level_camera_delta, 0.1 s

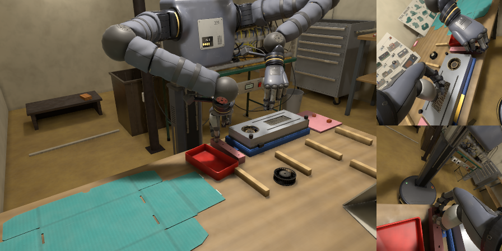R 75 430 823, 0 100 0, 0 0 100, 22, tips 15 28 124, 24 65 125, 6 65 125, -10 41 62, -22 40 56. L 262 355 888, 0 100 0, 16 0 99, 4, tips 15 -35 124, 24 -54 126, 7 -53 126, -10 -43 56, -22 -42 51. Base. Camera 468, -2 43 90, 100 4 0

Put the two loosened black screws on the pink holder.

R500497500500500500503t500497501i500500500m500501500r500500501l500500501 L500500500500500500496t500491497i498505498m500505497r500501500l500500500
